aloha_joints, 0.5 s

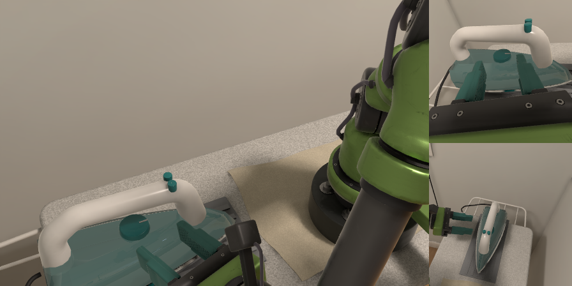R joints -52 39 -14 120 -88 97 -53, 333 25 1000, 27 -94 -22, -96 -28 0, 49. Camera 433 380 1477, -32 -69 -65, -91 42 0
[-0.909, 0.676, -0.245, 2.087, -1.537, 1.685, -0.934, 0.52]

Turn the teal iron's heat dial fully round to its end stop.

[-0.913, 0.833, -0.307, 2.281, -1.837, 1.619, -0.579, 0.52]
